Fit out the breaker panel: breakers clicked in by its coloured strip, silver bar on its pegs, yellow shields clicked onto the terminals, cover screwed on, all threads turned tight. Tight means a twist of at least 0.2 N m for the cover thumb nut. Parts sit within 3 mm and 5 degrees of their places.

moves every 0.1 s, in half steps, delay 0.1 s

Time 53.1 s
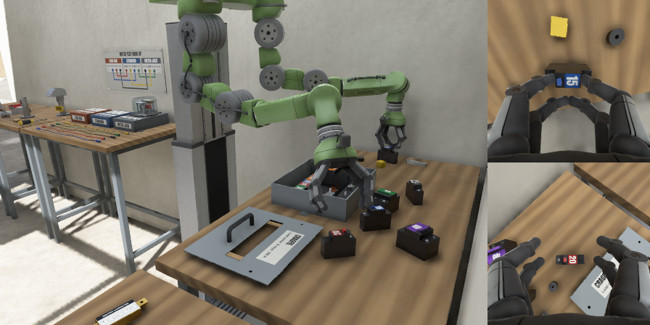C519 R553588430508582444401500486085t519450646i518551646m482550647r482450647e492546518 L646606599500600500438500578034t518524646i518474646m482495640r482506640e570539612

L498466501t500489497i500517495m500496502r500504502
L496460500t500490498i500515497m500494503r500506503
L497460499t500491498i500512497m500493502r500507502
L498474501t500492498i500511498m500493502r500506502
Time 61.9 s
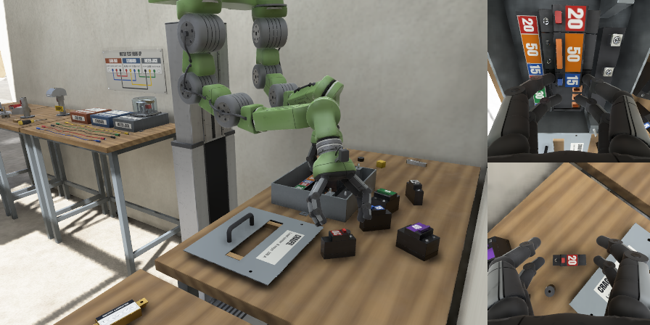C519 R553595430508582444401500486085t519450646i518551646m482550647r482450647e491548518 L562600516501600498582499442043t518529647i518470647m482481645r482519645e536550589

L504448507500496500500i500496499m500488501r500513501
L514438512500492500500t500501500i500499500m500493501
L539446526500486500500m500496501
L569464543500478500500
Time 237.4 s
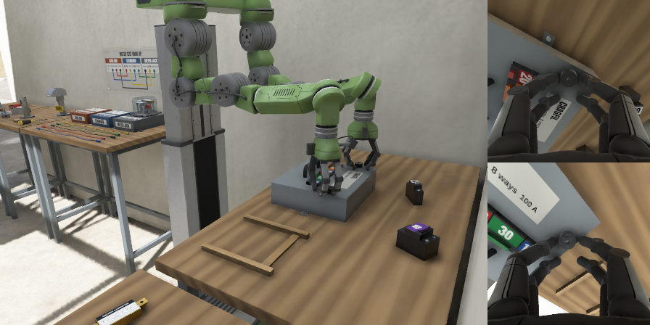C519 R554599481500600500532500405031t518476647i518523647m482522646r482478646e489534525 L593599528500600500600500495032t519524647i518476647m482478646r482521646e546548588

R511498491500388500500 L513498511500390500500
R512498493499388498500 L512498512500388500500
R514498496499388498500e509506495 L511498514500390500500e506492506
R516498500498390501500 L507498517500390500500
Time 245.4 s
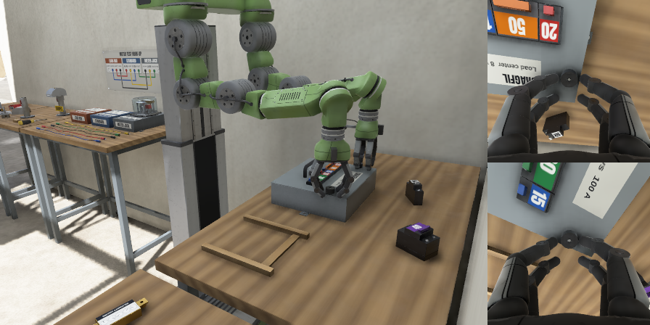C519 R558600478500600501600500497031t518476647i518523646m482523646r482477646e494539522 L598599531500600501539499592031t519524647i518477647m482477647r482523647e547543589

R513498511500386500500 L497498518499388498500
R513498513500386500500 L493500520500390500500
R511498514500386500500 L490498518498388501500
R506500518500388500500 L488498514500388500500
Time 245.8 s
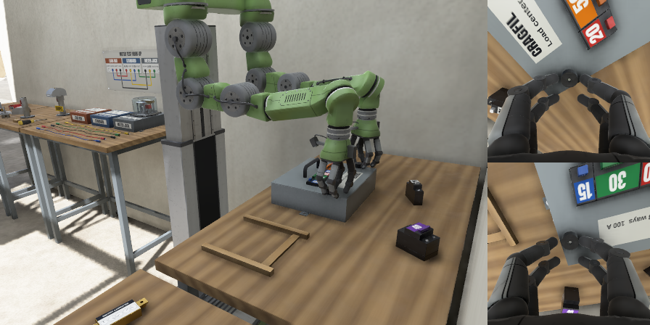C519 R561600480500600500567500574031t518476647i518523646m482523646r482477646e496541521 L598600535500600500457500590031t519524647i518477647m482477647r482523647e546540592

R502498520500386500500 L484498512500388500500
R501498521500386500500 L482498508500388500500
R495498519500386500500 L482498506500390500500
R491498517500386500500 L483498503500390500500
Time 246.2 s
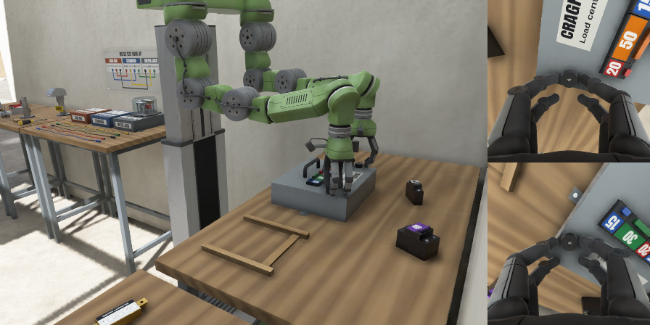C519 R563600483500600500487500599031t518476647i518523646m482523646r482477646e497545523 L595599537500600500404500527031t519524647i518477647m482477647r482523647e543537595

R489500516500386500500 L481500500500388500500
R486500515500386500500 L481500495500388500500
R483500510500388500500 L483498491500388500500
R483498507500396500500 L487498489500396500500
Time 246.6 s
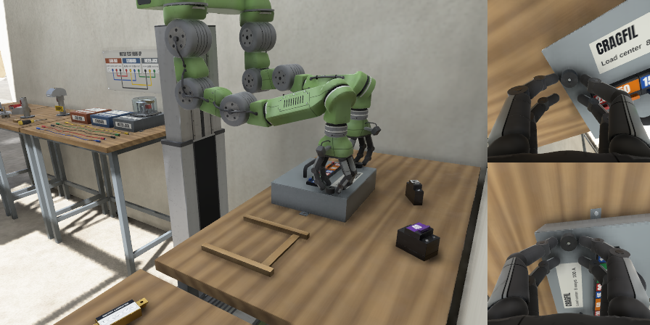C519 R560600486500600500416500555031t518476647i518523646m482523646r482477646e495549525 L591600537500600501415500447031t519524647i518477647m482477647r482523647e541533595

R489498504500434500500 L491498493499436498500
R494500501500476500500 L497500499499478498500
hold
L498498501
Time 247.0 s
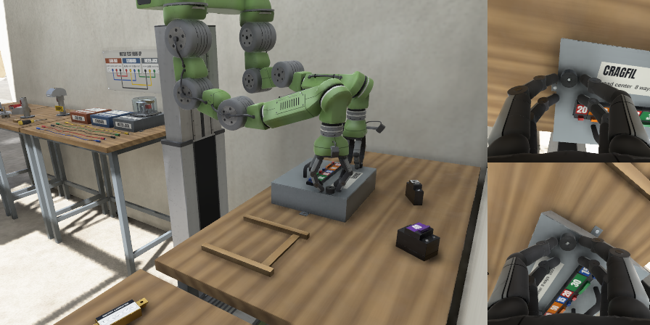C519 R558600487500600500400500507031t518476647i518523646m482523646r482477646e493552526 L590600535500600500452500413031t519524647i518477647m482477647r482523647e540530595

R499498503
hold
Rt500505500i500495500m500496500r500505500 Lt500495500i500505500m500505500r500495500
R499500503
Rt500505500m500496500 Lt500495500i500505500m500505500r500495500
Rt501500500i500495500m500496500r500505500 Lt500495500i500505500m500505500r500495500
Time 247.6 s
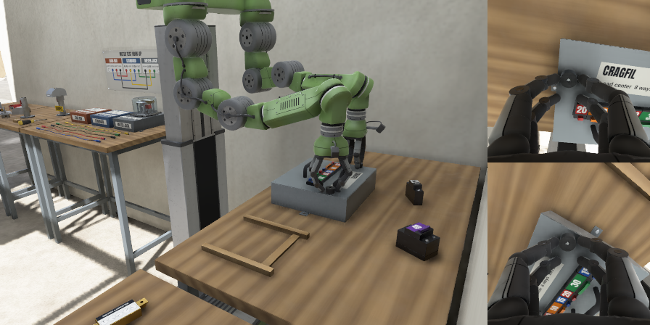C519 R558600487500600500400500507025t518479647i518520646m482521646r482480646e493552526 L590600535500600500451500413025t519520647i518480647m482480647r482520647e540530595

Ri500495500m500496500r500505500 Lt500499499i500502499m500501499r500498499
Ri500500499m500496500 L497500502t500495498i500507498m500505498r500494498
Rt500505499i500497499m500498499r500502499 Lt500492497i500512495m500509496r500490496
Rt500509497i500492497m500494497r500506497 Lt500491497i500514495m500511496r500489496
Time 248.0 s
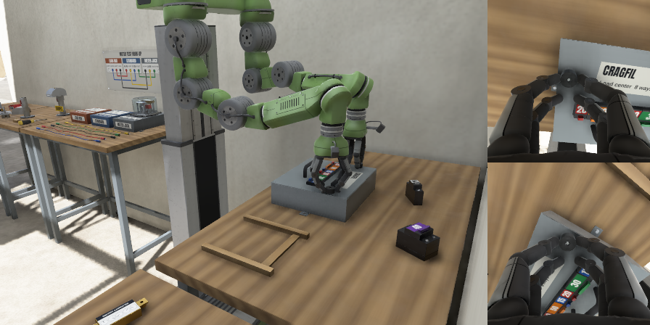C519 R558600487500600500400500507023t519479647i518518647m482516646r482485646e493552526 L589600535500600500451500413022t519519647i518481647m482484646r482515646e540530595

R503498501500526500500t500511496i500486495m500490495r500510495 L500498504500526500500
R509498499500572500500 L506498510500570500500t500490496i500514495
R514498496500604500500t500510497i500486495m500494498r500506498 L510498513500602500500t500491497m500503499
R514498492499614498500 L514498512500612500500
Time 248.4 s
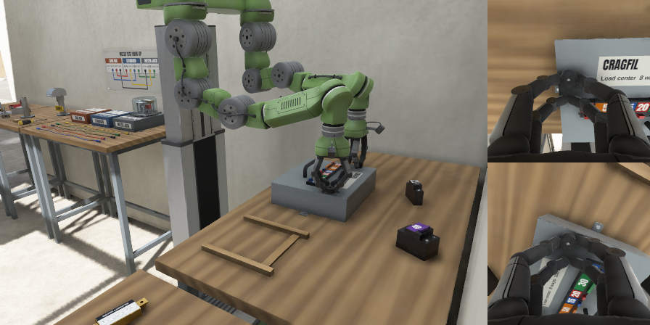C519 R559600487499600500405500532020t519481646i518518646m482508642r482493642e494551525 L590600536500600500431500427020t519518646i518481646m482493643r482507643e540531595

R512496488499616498500 L517498509500614500500
R508498486500614500500 L516498504500614500500
R505498485500614500500 L516498500500614500500
R501498483499616498500 L516498495500612500500
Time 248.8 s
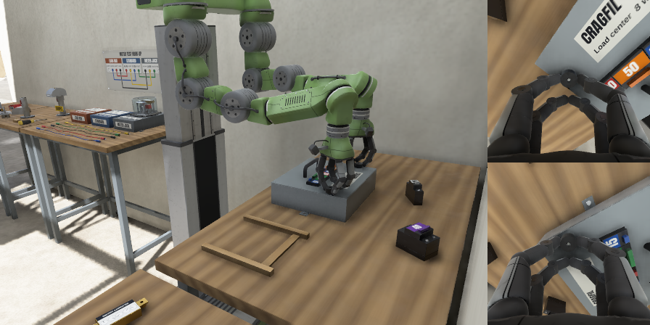C519 R562600485500600500463500593020t519482646i518518646m482507643r482494643e496545524 L594600537500600500400500504020t519518646i518482646m482493643r482507643e542534595

R497498483499616498500 L514498492500614500500
R494496482500614500500 L512498488500614500500
R490498483500614500500 L508498486500614500500
R486498485499616498500 L505498485499614498500
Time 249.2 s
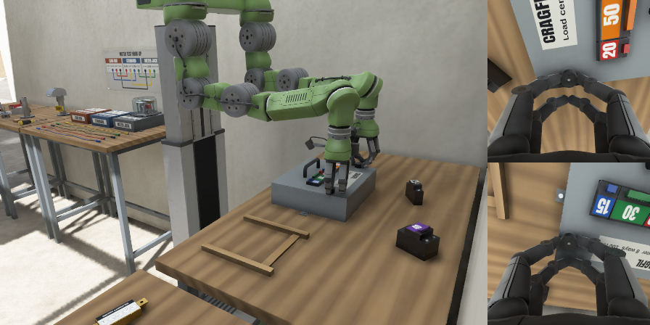C519 R562600481500600500547500588020t519482646i518519647m482507643r482494643e497541522 L597600536500600500437500578020t519518647i518482646m482493643r482507643e545537593

R484498489499616498500 L501498483499612498500
R480498491500616500500 L497498483500614500500
R481498495500614500500 L495498484500614500500
R480498498500614500500 L491498485500612500500
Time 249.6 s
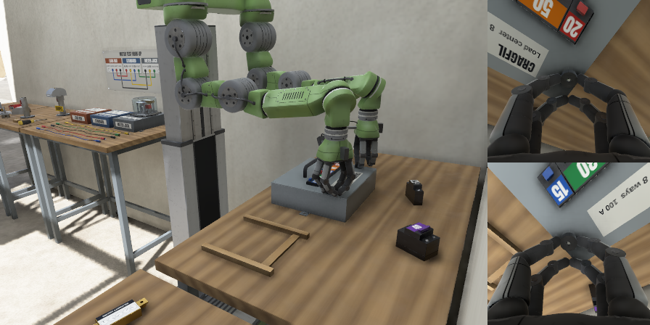C519 R559600479500600500598499520020t519482647i518518647m482507643r482494643e494537522 L598600532500600500518500598020t519518647i518482646m482493643r482507643e547539590

R479498503500614500500 L486498488500612500500
R481498507500616500500 L484498489500614500500
R482498508500616500500 L482498492500614500500
R484498512500616500500i501485495 L482498497500614500500
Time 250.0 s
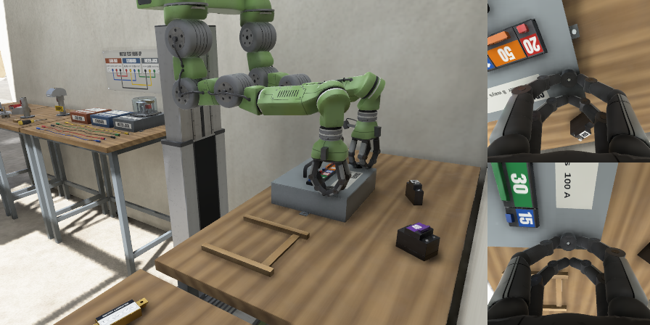C519 R556600480501600500579500439020t519481647i518518646m482507643r482494643e491534523 L596600529500600500586500551020t519518647i518482646m482493643r482507643e546542588

R486498515500616500500t499510496i501486495 L479498501500614500500
R491498517500616500500i501486495 L480498505500614500500
R494498517500616500500i502486495 L482498508500614500500
R497498518500614500500i502487495 L483498510500614500500
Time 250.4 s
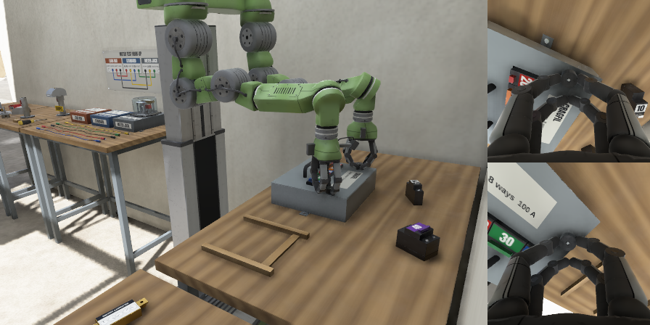C519 R554600483501600500504500400020t519481647i518517646m482507643r482494643e489530525 L592600528500600500595500468020t519518647i518482646m482493643r482507643e544546589

R501498518500614500500i502487495 L485498514500612500500
R506498518501616502500i502487495 L489498516500614500500
R505498513501590502500i502487495 L492498514500588500500
R500498507500542500500i502487495 L495498508500542500500
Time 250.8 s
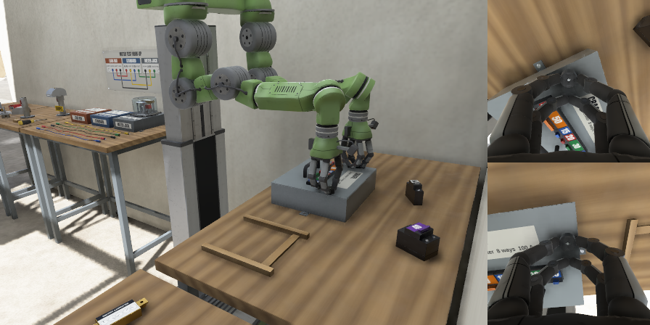C519 R555600486500600500426500433020t518481647i518517646m482507643r482494643e489529527 L589600531500600500537500407020t519518646i518482646m482493643r482507643e542551591

Ri502487495
Ri502487495
R497498502500500500500i501487495
Ri501487495
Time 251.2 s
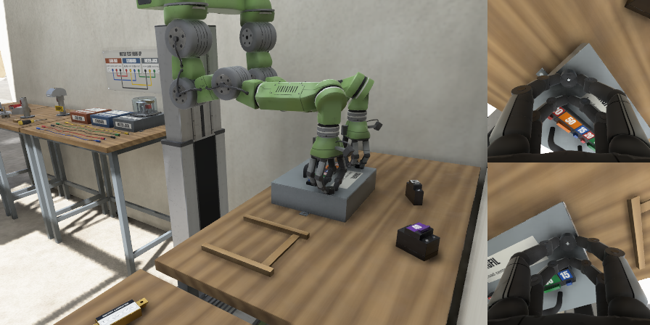C519 R556600486500600500415500448020t518481647i518517646m482507643r482494643e490529527 L589600532500600500520500402020t519518646i518482646m482493643r482507643e542552592

Ri501487495
R495498503500498500500t500505499i501493498m500499500r500501500 Lt500495499i500507498m500501500r500499500
R495498503500496500500t501500500i500499500m500499500r500501500 L498498501500498500500t500499500i500501500m500501500r500499500
R495498503500488500500t500499500i500501500m500501500r500499500 L498498501500490500500t500501500i500499500m500499500r500501500
R494498501500476500500t500499500i500502500m500502500r500498500 L499498498500478500500t500502500i500499500m500498500r500502500
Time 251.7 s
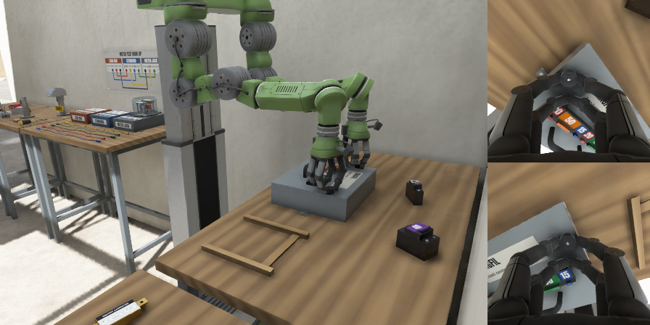C519 R556600486500600500415500448022t518480647i518517647m482508643r482494643e490529527 L589600532500600500521500402021t519518647i518481647m482493643r482507643e542552592

R492498498500452500500t499498500i500502500m500503500r500497500 L501498495500452500500t500502500i500498500m500497500r500503500
R489498493500418500500t500498500i500503500m500503500r500497500 L504498491500418500500t500503500i500498500m500497500r500503500
R488500488500398500500t500496500i500504500m500509502r500489502 L508498490500398500500t500504500i500495500m500491502r500510502
R492498486500392500500t500499500m500510503r500488503 L511498491499392498500t500502500i500497500m500489503r500511503
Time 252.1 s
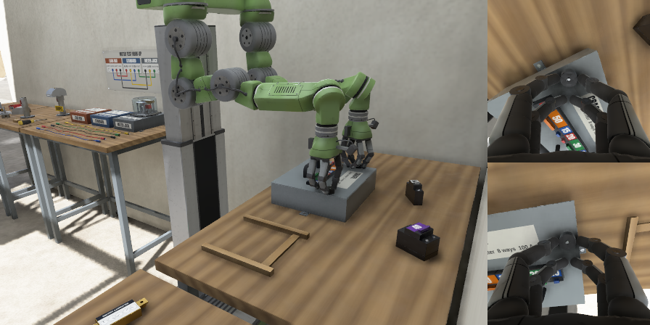C519 R554600486500600500440500420027t518477647i518520647m482510643r482491643e489531527 L590600530500600500555500417027t519521647i518478647m482490643r482509643e543549590

R495498484498390501500m500510503r500489503 L514500492499390498500i500499500m500490503r500511503
R500498484500390500500m500507502r500493502 L516498495500390500500m500493502
R502500485500390500500t500501499 L516498500500390500500m500496501r500504501
R506498487499390498500 L516498504500390500500
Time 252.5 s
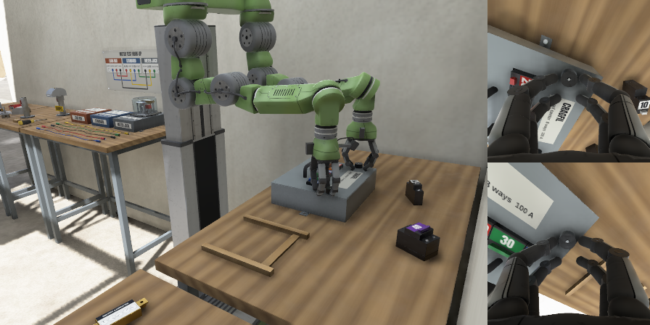C519 R553600482500600500518500402031t518476647i518523647m482521646r482479646e489534525 L593600528500600500599500484031t519523647i518476647m482479646r482521646e545544588

R507498489500392500500 L514498508500392500500
R511498491500390500500m500501500r500499500 L513498511499390498500m500499500r500501500
R515498494499390498500 L510498513499390498500
R514498496499390498500 L507500517500390500500
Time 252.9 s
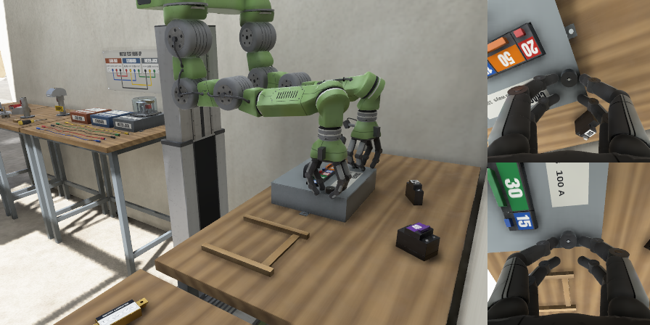C519 R556600479500600500585500447030t518477646i518523647m482523646r482477647e492536523 L596600529500600500578500562031t519523647i518476647m482477646r482523647e546540588

R514498501498390501500 L506498518498392501500
R516498504498392501500 L504498519500392500500
R516498507500392500500 L500498519500390500500
R513498511500390500500 L495500519500390500500
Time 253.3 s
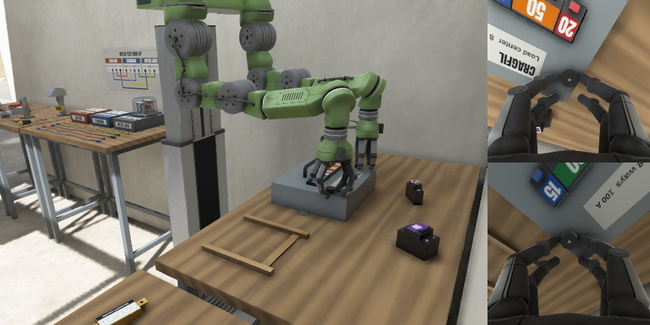C519 R559600478500600500596500526030t518477646i518523647m482523646r482477647e495539521 L598600532500600500508500600031t519523647i518476647m482477646r482523647e547537590

R510498513499390498500 L492498518500390500500
R507500517500390500500 L489498516500390500500
R504498519500390500500 L485498514500390500500
R501498518500390500500 L483500510500390500500
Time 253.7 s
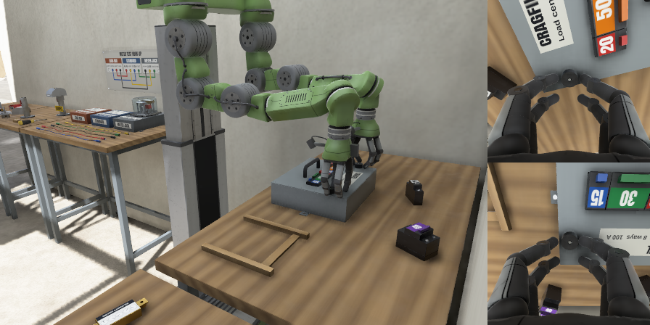C519 R562600481500600500545500589030t518477646i518523647m482523646r482477647e497542522 L597600536500600500431500573031t519523647i518476647m482477646r482523647e545533593

R500500519500392500500 L482500508500392500500
R497498518500392500500 L481498504500390500500
R491498517500390500500 L482498501500390500500
R489498516499390498500 L482498497500392500500
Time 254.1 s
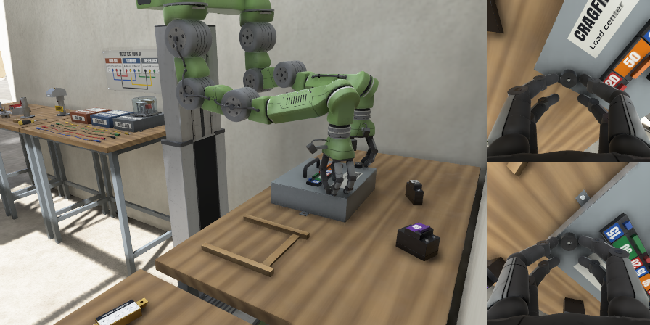C519 R562600484500600500465500594030t518477646i518523647m482523646r482477647e496545523 L593600537500600500400500498031t519523647i518476647m482477646r482523647e542530595

R488500512499416498500 L485498498500416500500
R494500506500460500500 L493500500500460500500
hold
L498498501500498500500
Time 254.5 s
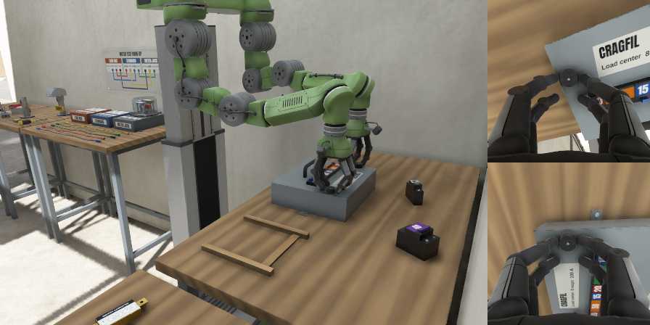C519 R561600487500600500419500558030t518477646i518523647m482523646r482477647e494549525 L591600537500600500418500443031t519523647i518476647m482477646r482523647e541529595

hold
hold
hold
R497498502
hold
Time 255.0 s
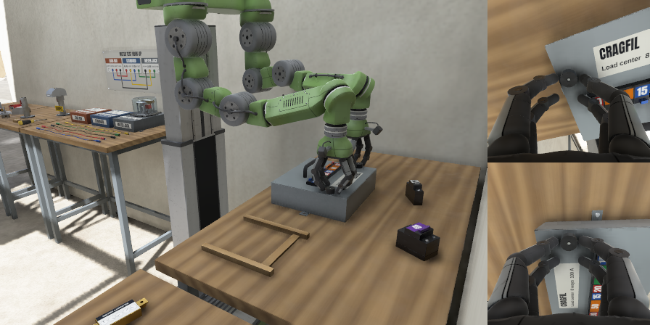C519 R561600486500600500419500558030t518477646i518523647m482523646r482477647e495549525 L591600537500600500418500442031t519523647i518476647m482477646r482523647e541529595

hold
hold
R497498502t500504500i500494500m500495500r500505500 L501500502t499494500i500506500m500505500r500495500
hold
R497500502t500504500r500505500 Lt500494500i500506500r500495500
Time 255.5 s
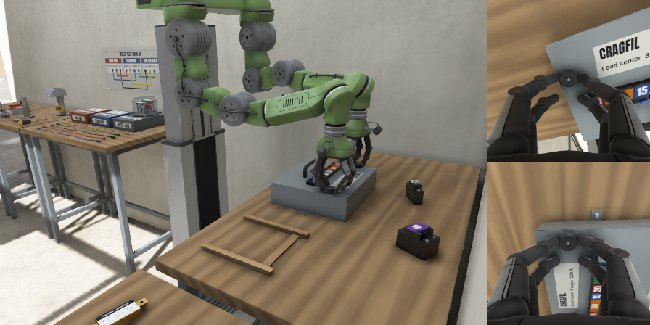C519 R561600487500600500419500558029t518478646i518522647m482523646r482477647e494549525 L591600536500600500418500442029t519522647i518477647m482478646r482523647e541529595

R497500502t500499500i500495500m500495500r500505500 L498498501t500499499i500506500m500505500r500495500
Rt500499500i500499500m500495500r500505500 Li500501499m500505500r500495500e500512500
Rt500502500i500498499m500499500r500501500 Lt500495498i500504498m500502499r500498499
Rt500507498i500493497m500496498r500505498 Lt500491498i500509497m500505498r500495498
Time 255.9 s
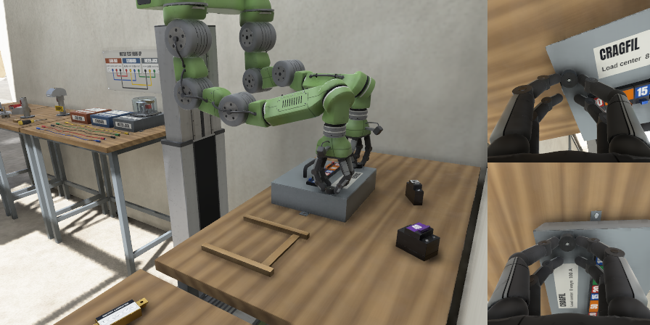C519 R560600487500600500419500558023t518478647i518518647m482517647r482484647e494549525 L591600536500600500418500442023t518520647i518481648m482484646r482516647e541530595

R500498500500508500500t500510497i500488496m500492496r500509496 L499498503500508500500t500488497i500514495m500509496r500491496
R502498496500548500500t500510496i500486495m500489495r500511495 L506498506500548500500t500488496i500516494m500510496r500490496
R507498491500590500500m500492497 L511498507500590500500m500507497
R508498486500610500500t500510497i500486495 L515498505499608498500m500503499
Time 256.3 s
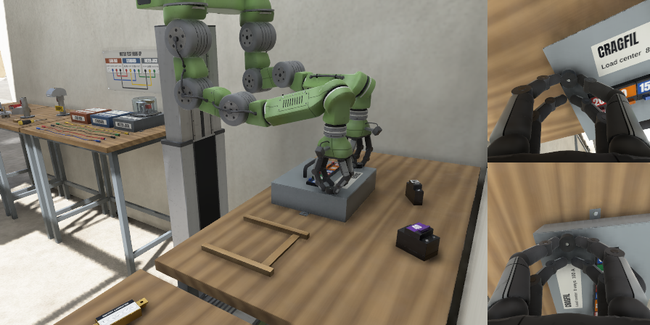C519 R561600486500600500429500570020t518480646i518517646m482509643r482492643e494548525 L592600537500600500410500456021t518518647i518481647m482492643r482508643e541531595

R504498484500614500500 L517498501499612498500r500498499
R501498483499614498500 L518498499500612500500
R498498480500614500500 L516498495500612500500
R493498481500614500500 L514498492500612500500
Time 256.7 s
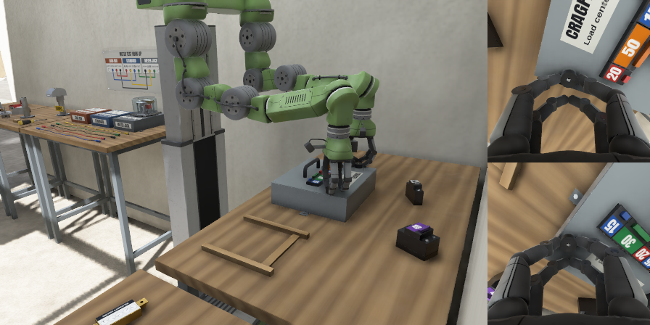C519 R562600483500600500505500600020t518482646i518518647m482507643r482494642e496543523 L595600537500600500407500536020t519518647i518482647m482493643r482507643e543534594

R490498483500612500500 L512498488500612500500
R485498486500612500500 L508498486500612500500
R483498487498614501500 L504498484499614498500
R480498491498614501500 L501498483499612498500
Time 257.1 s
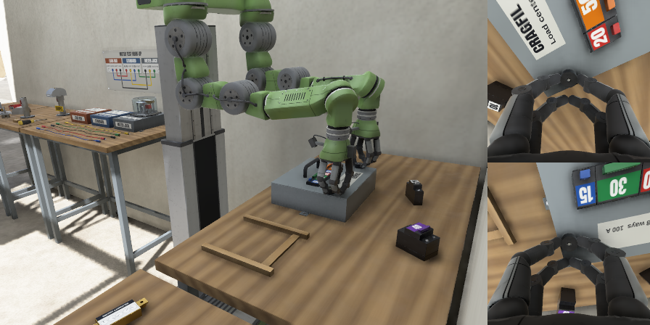C519 R561600480500600501579499562020t518483646i518519647m482507643r482494642e495539521 L598600534500600500466500594020t519518647i518482647m482493643r482507643e546536592

R478498494500614500500 L497496483500612500500
R477498497500614500500 L493496483500612500500
R477498500498614501500 L491498485499612498500
R477498504498614501500 L486496488499614498500
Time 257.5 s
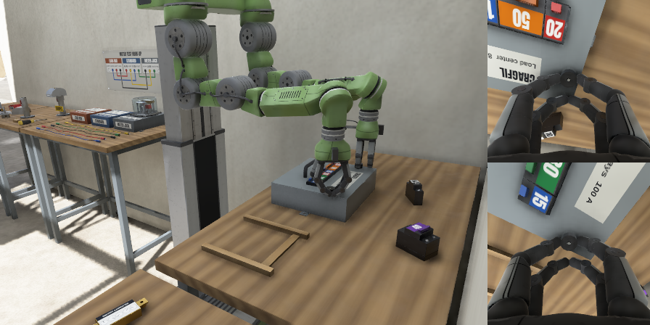C519 R557600479501600501598499480020t518483646i518519647m482507643r482494642e493536522 L598600531500600500548500588020t519518647i518481647m482493643r482507643e547539589

R480498509500612500500 L483496491500614500500
R484498512500612500500 L483498494500612500500
R486498515501614502500 L481498495500612500500
R490498518501616502500 L479496501500614500500
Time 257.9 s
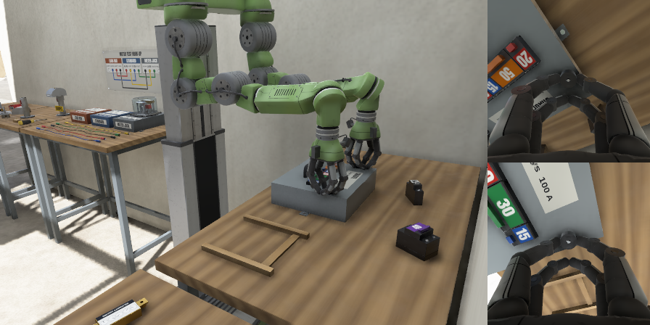C519 R554600481501600499550499413020t518482646i518518647m482507643r482494642e489532525 L595600528500600500597500522021t519517647i518481647m482493643r482507643e546542588

R495498519500614500500t501507497i500486495m500499500r500501500 L480496505500614500500
R502498520499614498500t501507498i500489496m500501501r500499501 L482498508500612500500
R507498519499614498500t501509497m500499500r500501500 L484498512500612500500
R512498516502614499500t501510497i499489496m500498499r500503499 L488498514500612500500
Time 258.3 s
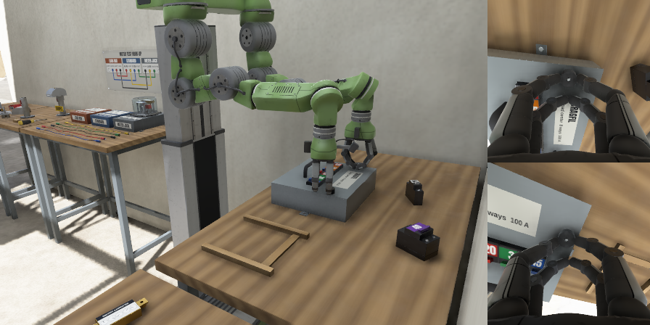C519 R553600484500600499466499406020t517480647i518515646m482508643r482493643e488529527 L591600529500600500581500441020t519517647i518481647m482493643r482507643e543546589

R513498511502606499500i499488496m500497499 L489500513500606500500
R511498503499568498500t501510497i499488496 L494500510500566500500i501515495
Rt501511496i499489496 L498500504501524502500
Ri499488495 Li501514495
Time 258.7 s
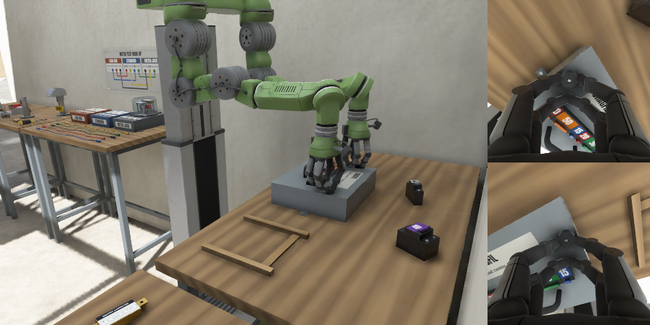C519 R555600487500600500413500450019t517480647i518515646m482507643r482494643e489529527 L590600532501600500524500403020t520518647i518482646m482493643r482507643e542550592

L495500499500500500500i501514495
Li502514495
Ri499488495 Li502514495
Rt501508497i499491497m500498499r500502499 Lt499492497i501511497m500501500r500499500
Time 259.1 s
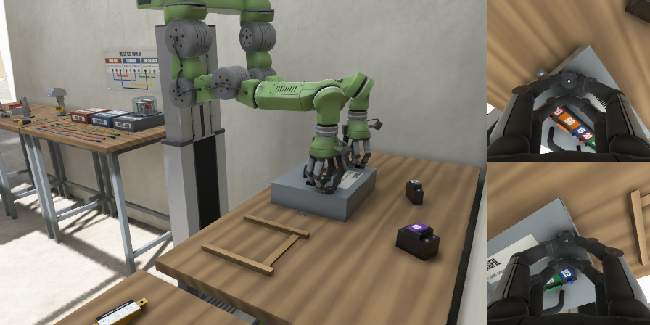C519 R555600487500600500412500452019t517480647i518516646m482507643r482494643e489529527 L590600532500600500522500402020t520518647i518482646m482493643r482507643e542550592

Rt500503499i500497499m500499500r500501500 L495500499500498500500t500497499i500504499
R498498497500496500500t500499500i500501500m500501500r500499500 L495500499500494500500t500501500i500499500m500499500r500501500
R497498495500484500500t500499500i500501500m500502500r500498500 L496500498500484500500t500501500i500499500r500501500
R494498494500468500500t500498500i500502500m500502500r500498500 L497500495500468500500t500502500i500499500m500498500r500502500
R491500493500440500500t500498500i500502500m500503500r500497500 L502500492500440500500t500502500i500498500m500497500r500503500
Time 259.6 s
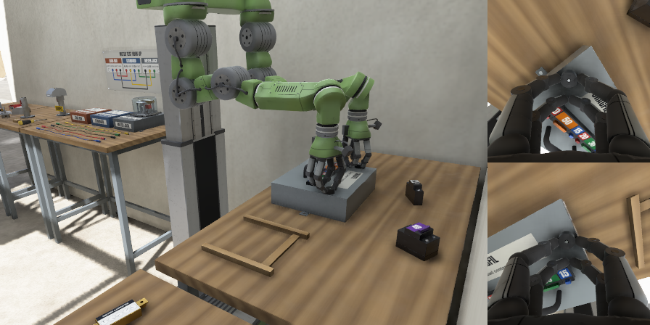C519 R555600487500600500417500445024t517478647i518518647m482508643r482492643e489529527 L590600531500600500530500405024t520519647i518480647m482492643r482508643e542550591

R488500491500414500500t501496500i500505500m500508501r500492501 L506500490500416500500t500505500i500495500m500492501r500509501
R489498490500402500500t501496499i500505500m500511502r500489502 L508498490500406500500t499504499i500495499m500489502r500511502
R491498489500408500500t502497500m500511503r500489503 L508498493500412500500i500497500m500489503r500511503
R494498494500444500500t501500500r500492502 L505498497498444501500t499500500i500501500
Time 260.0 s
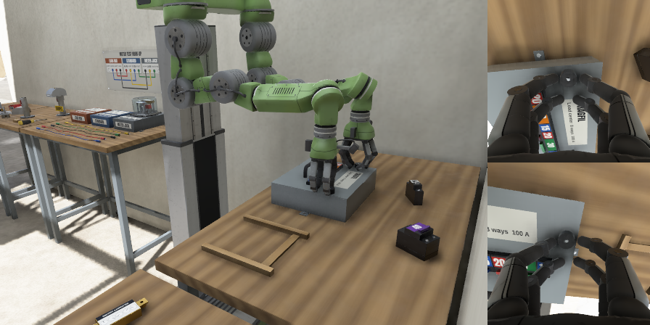C519 R553600484500600500466500406032t518474647i518522647m482517645r482484644e488531527 L591600529500600500580500440033t519524647i518475647m482484644r482517644e543547590

R497498499500480500500t500503500m500505501r500495501 Li500501500m500495502r500505502
Rt500503500r500497501
Re501550502
Rt500501500
hold
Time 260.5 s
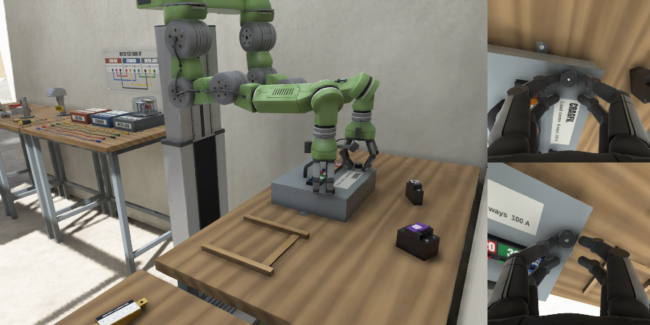C519 R553600484500600500482500402031t518476647i518523647m482523646r482477647e488532526 L591600529500600500589500454031t519524647i518476647m482477647r482523647e544545589

R501500502t500506500i500494500m500495501r500506500 Lt500493500i500506500m500506500r500494500
R507500503t500511500i500489500m500490501r500511500 L499498503t500488500i500511500m500511500r500489500
R507498503t500512500i500488500m500489500r500512500 Lt500489500i500512500m500511500r500489500
R503498501t500508497i500490496m500490496r500510496 Lt500499499i500500499m500506500r500494500
Rt500523487i500467480m500471482r500529482 Lt500489496i500513495m500510496r500490496
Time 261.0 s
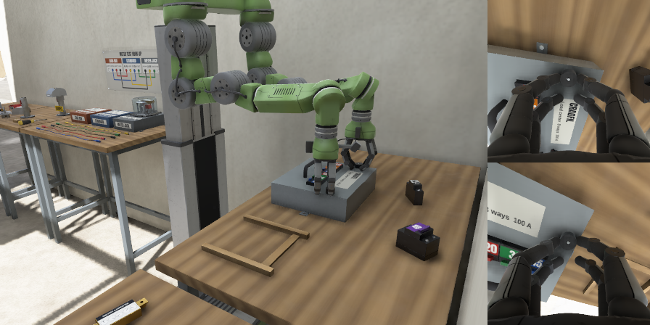C519 R554600484500600500482500402021t518481648i518518648m482516647r482485647e489532526 L592600529500600500589500453021t519518648i518481648m482485647r482514647e544545589

Rt500536476i500452462m500459467r500541466e499508498 Lt500473487i500534482m500528483r500472483
Rt500538474i500450460m500463469r500537469 Lt500462478i500547469m500541469r500459469
Rt501539473i500450459m500463470r500536469 Lt500462476i500549466m500536471r500464471
R501496502499508498500 L496498505500508500500t500464477i500548467m500534474r500465474
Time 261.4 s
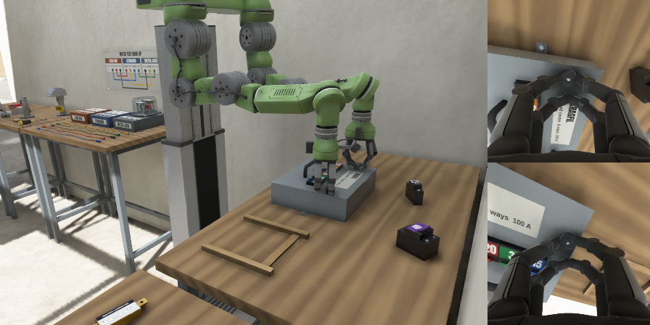C519 R554600484500600500482500402018t518482646i518516646m482505640r482496640e489533526 L592600529500600500588500453018t519516647i518482647m482495642r482505642e544545589

R502496503499524498500 L494498506502524499500t500464478r500466475
R501496506499536498500i500450459 L492498507502536499500r500466474
R504496507499540498500 L492498507500540500500
R504496507500542500500 L493498509500540500500
